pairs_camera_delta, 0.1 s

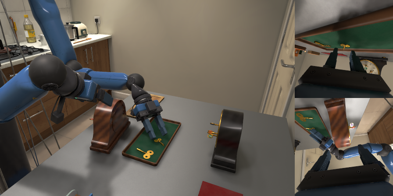R -163 3 668, 23 26 94, -95 -14 27, 86. L 39 130 779, 39 86 -33, 86 -22 46, 39. Base. Camera 493, 0 -90 -44

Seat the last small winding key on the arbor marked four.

R: position x=+0 y=+0 z=+0 | L: position x=+0 y=+2 z=+1 rotation rx=+0.1 ry=+0.1 rz=+0.0 | base forward=+0 left=+0 turn_left=+0.0
